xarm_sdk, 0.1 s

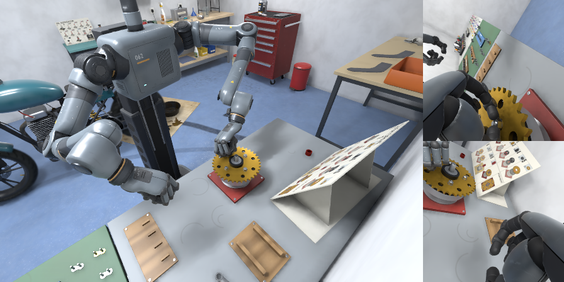R 520 -351 191, 0 0 -100, 77 64 0, 7, tips 17 30 108, 25 63 109, 6 44 74, -13 40 67. L 524 -40 104, 33 -19 -92, 25 96 -11, 1, tips 16 -31 108, 24 -53 109, 6 -44 65, -13 -41 58. Base. Camera 851 -486 668, -51 56 -66, 77 63 -6
right.set_servo_cartesian([519.7, -351.4, 191.2, -179.9, 0.0, 129.6])
right.set_gripper_position(60)
right.move_thumb(17.3, 30.0, 107.8)
right.move_index(25.4, 62.6, 108.7)
right.move_middle(5.6, 43.9, 74.4)
right.move_ring(-13.1, 40.0, 66.8)
left.set_servo_cartesian([523.7, -40.3, 104.2, -173.1, 21.6, 168.2])
left.set_gripper_position(10)
left.move_thumb(16.4, -31.0, 108.3)
left.move_index(24.5, -53.4, 109.3)
left.move_middle(5.6, -43.8, 65.4)
left.move_ring(-13.3, -40.8, 57.8)
base.move(0.0, 0.0, 0.0)

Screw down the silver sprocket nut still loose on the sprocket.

right.set_servo_cartesian([521.0, -351.2, 190.7, -179.8, 0.0, 129.6])
right.set_gripper_position(61)
right.move_thumb(17.3, 30.1, 107.8)
right.move_index(24.9, 62.7, 108.7)
right.move_middle(5.6, 44.0, 74.2)
right.move_ring(-13.1, 40.0, 66.9)
left.set_servo_cartesian([525.7, -41.1, 102.0, -173.0, 21.6, 162.8])
left.set_gripper_position(0)
left.move_thumb(22.4, -60.6, 88.2)
left.move_index(22.5, -27.2, 85.0)
left.move_middle(5.6, -43.8, 64.2)
left.move_ring(-13.3, -41.7, 56.7)
base.move(0.1, 0.0, 0.0)
